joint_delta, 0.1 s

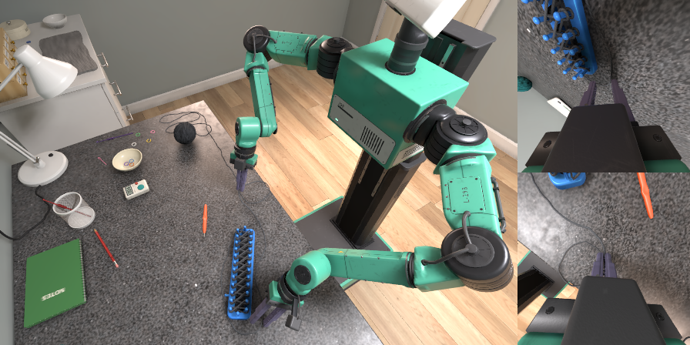R joints 87 66 -122 129 53 -52 37, 419 -169 40, 25 16 -96, 63 -78 3, 2. L joints 84 53 -123 101 35 -40 -39, 567 225 33, 54 -1 -84, -71 53 -47, 28. Torso joints 729. Camera 642 365 829, -31 -55 -78, -87 50 -1

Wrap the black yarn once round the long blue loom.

R450479517450376568562498 L519511502518520488483500
